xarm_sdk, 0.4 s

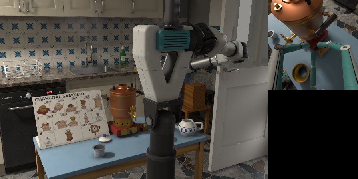R 545 -323 233, 35 52 -78, 25 -85 -46, 26, tips 0 -19 199, 17 10 198, -17 10 198. Base. Camera -770 621 698, 82 -52 -25, -54 -84 1
arm.set_servo_cartesian([545.3, -322.8, 233.3, -149.4, -25.2, 2.0])
arm.set_gripper_position(128)
arm.move_thumb(0.0, -18.7, 198.5)
arm.move_index(17.3, 9.9, 198.2)
arm.move_middle(-17.2, 10.2, 198.3)
base.move(0.0, 0.0, 0.0)

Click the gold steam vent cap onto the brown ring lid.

arm.set_servo_cartesian([543.7, -330.7, 179.0, -135.1, -18.2, -17.0])
arm.set_gripper_position(153)
arm.move_thumb(0.0, -22.7, 199.5)
arm.move_index(18.9, 10.7, 199.3)
arm.move_middle(-18.9, 11.3, 199.3)
base.move(0.0, -0.1, 0.0)
